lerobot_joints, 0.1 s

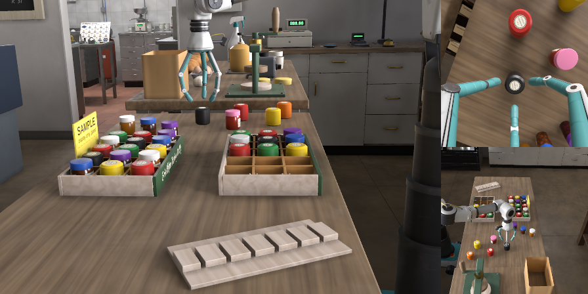R joints 80 44 -93 84 83 -79 -51, 647 -303 86, 0 0 -100, -3 100 0, 61, tips 0 -37 200, 32 18 199, -32 19 200. Torso joints 460. Base. Camera 332 1199 351, 16 -95 -27, -99 -16 -3
{"j1.pos": 79.6, "j2.pos": 44.3, "j3.pos": -93.2, "j4.pos": 83.8, "j5.pos": 82.9, "j6.pos": -78.6, "j7.pos": -51.2, "grip.pos": 35, "thumb_x.pos": 0.0, "thumb_y.pos": -36.8, "thumb_z.pos": 199.7, "index_x.pos": 32.0, "index_y.pos": 18.5, "index_z.pos": 199.0, "middle_x.pos": -32.0, "middle_y.pos": 18.5, "middle_z.pos": 199.5, "t1.pos": 460.1, "forward.pos": 0.0, "left.pos": 0.0, "turn_left.pos": 0.0}

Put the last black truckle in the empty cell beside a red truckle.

{"j1.pos": 78.0, "j2.pos": 43.7, "j3.pos": -93.5, "j4.pos": 82.7, "j5.pos": 82.0, "j6.pos": -77.1, "j7.pos": -51.5, "grip.pos": 35, "thumb_x.pos": 0.0, "thumb_y.pos": -37.0, "thumb_z.pos": 199.8, "index_x.pos": 32.3, "index_y.pos": 18.6, "index_z.pos": 199.1, "middle_x.pos": -32.7, "middle_y.pos": 18.4, "middle_z.pos": 199.6, "t1.pos": 460.1, "forward.pos": 0.0, "left.pos": -0.2, "turn_left.pos": 0.0}
